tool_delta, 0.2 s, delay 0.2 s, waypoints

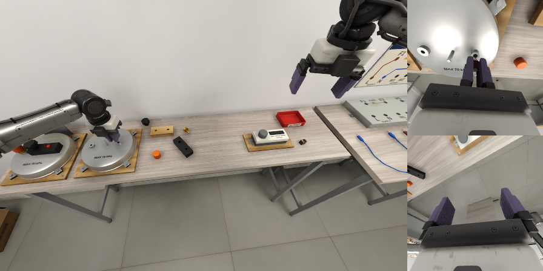R 284 223 333, 0 100 0, 99 0 -16, 94. L -369 488 384, 0 100 0, 100 0 1, 11. Base. Camera 591, 0 78 62, 100 0 0

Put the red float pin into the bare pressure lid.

L501500509500501502497 B500500500
